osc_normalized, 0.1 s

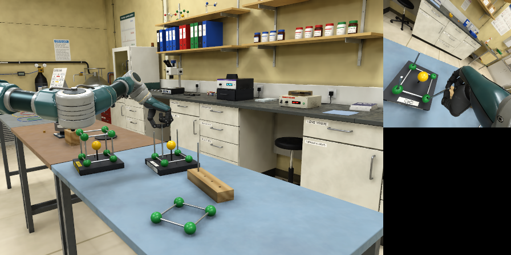R 645 -236 181, 7 -2 -100, 96 -28 7, 0, tips 18 37 105, 19 54 107, 7 45 63, -10 42 56, -22 42 51. Base. Camera 102 -1274 421, 54 82 -20, 83 -55 -2

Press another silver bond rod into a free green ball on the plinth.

[0.011, -0.001, -0.008, 0.000, 0.000, 0.000, 1.00, 0.000, 0.000, 0.000, 0.000, 0.000, 0.000, 0.000, 0.000, 0.000, 0.000, 0.000, 0.000, 0.000, 0.000, 0.000, 0.000, 0.000, 0.000]
